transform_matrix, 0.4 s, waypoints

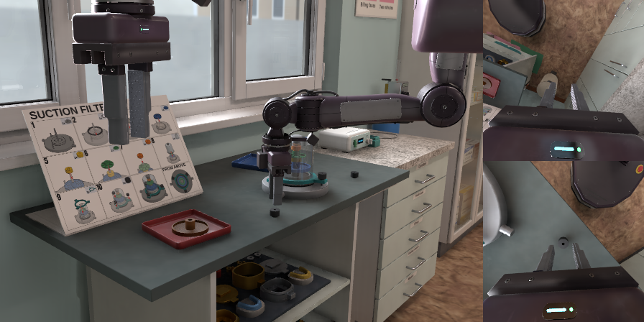R 431 -151 51, 0 0 -100, -51 86 0, 36. L 400 496 334, 0 0 -100, 0 100 0, 30. Base. Camera 92 948 438, 35 -90 -25, -93 -37 1
right matrix: -0.862 -0.507 -0.001 0.431 -0.507 0.862 0.002 -0.151 0.000 0.002 -1.000 0.051; gripper: 0.036
left matrix: -1.000 0.002 -0.001 0.400 0.002 1.000 0.000 0.496 0.001 0.000 -1.000 0.334; gripper: 0.030
base: 0.000 0.000 0.000

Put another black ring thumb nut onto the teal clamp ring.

right matrix: -0.937 -0.350 -0.003 0.430 -0.350 0.937 0.000 -0.153 0.003 0.001 -1.000 0.024
left matrix: -1.000 0.002 -0.001 0.400 0.002 1.000 0.001 0.496 0.001 0.001 -1.000 0.334
